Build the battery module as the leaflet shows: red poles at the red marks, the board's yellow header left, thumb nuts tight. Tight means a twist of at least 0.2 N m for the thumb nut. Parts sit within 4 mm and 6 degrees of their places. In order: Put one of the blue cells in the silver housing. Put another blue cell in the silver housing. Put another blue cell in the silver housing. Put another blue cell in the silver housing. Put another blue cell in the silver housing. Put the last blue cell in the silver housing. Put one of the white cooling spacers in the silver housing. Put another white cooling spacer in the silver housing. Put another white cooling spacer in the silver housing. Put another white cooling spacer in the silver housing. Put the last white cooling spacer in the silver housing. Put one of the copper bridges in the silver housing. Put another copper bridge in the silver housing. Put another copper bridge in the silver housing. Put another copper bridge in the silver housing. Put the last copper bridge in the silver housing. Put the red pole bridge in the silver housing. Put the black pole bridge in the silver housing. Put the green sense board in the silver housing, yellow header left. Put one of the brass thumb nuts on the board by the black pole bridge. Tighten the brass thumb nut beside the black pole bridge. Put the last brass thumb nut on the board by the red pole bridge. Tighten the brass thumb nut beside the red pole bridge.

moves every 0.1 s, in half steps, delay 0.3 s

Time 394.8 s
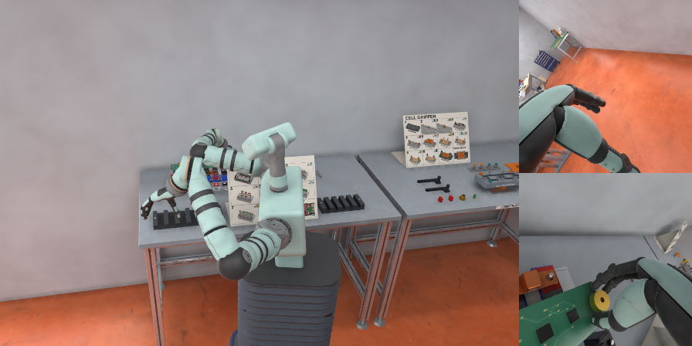C532 R473793749500600500580500560023t506525604i528557605m512565605e449733662 L437712524500600500600500497081t513510603i518411604m503410605e496711474

hold
Rt509516495i496494498
R503498500
Ri497494499
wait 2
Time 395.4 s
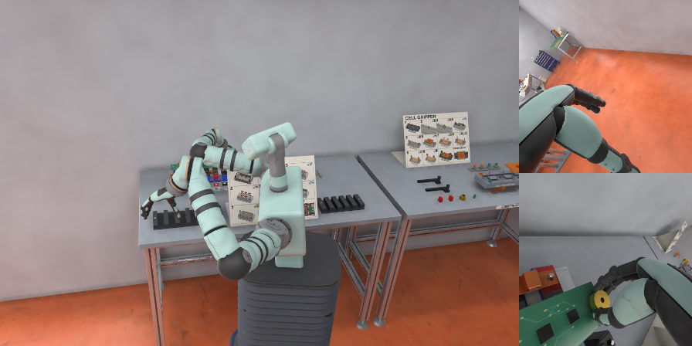C532 R473793749500600500580500561017t508528604i524555605m511561605e449733662 L437712524500600500600500497081t513510603i518411604m503410605e496711474

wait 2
Rt503512496i498494498m499494498
Rt500501499i502500500m499501500
Rt499495500i504503500m499505500
Rt501495500i503504500
Rt503496500i500505500m497503500
Rt505497500i497504500m496500500
Rt505499500i496504500m495499500
Rt499500500i500499500m501500500
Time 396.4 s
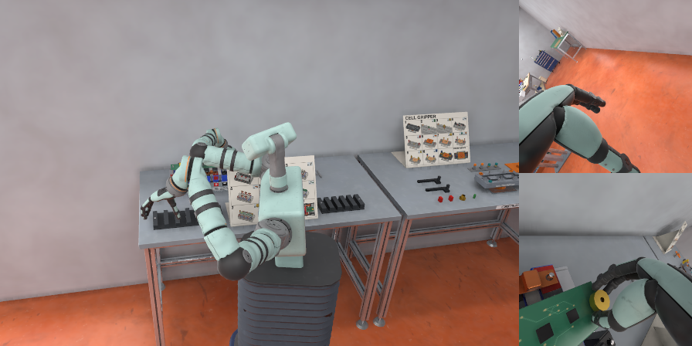C532 R473793749500600500580500560025t508524604i527559605m509565605e449733662 L437712524500600500600500497081t513510603i518411604m503410605e496711474

Rt500498500i499499500m501498500
Rt501495500i496499500m500496500
hold
hold
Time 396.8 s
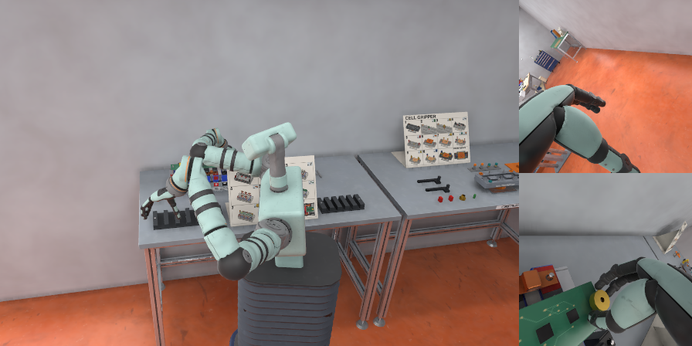C532 R473793749500600500580500560027t510523604i525560605m507564605e449733662 L437712524500600500600500497081t513510603i518411604m503410605e496711474

hold
hold
hold
hold
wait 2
